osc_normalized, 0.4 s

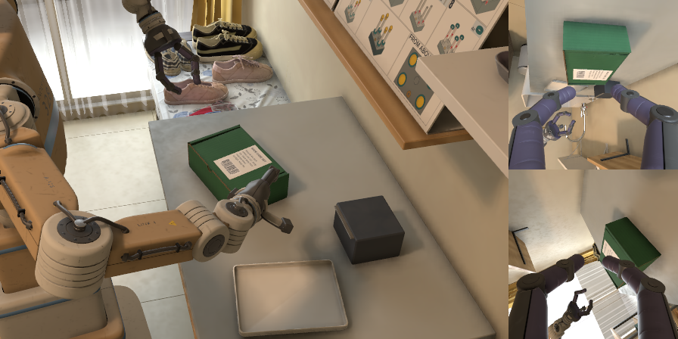R 470 -333 1041, 59 70 -40, -48 -10 -87, 20, tips 0 -18 146, 0 18 147. L 425 79 1037, 29 -66 -69, 93 38 4, 40, tips 0 28 146, 0 -28 147. Base. Camera 92 -1188 1873, 29 71 -65, 93 -36 2

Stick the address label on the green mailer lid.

done
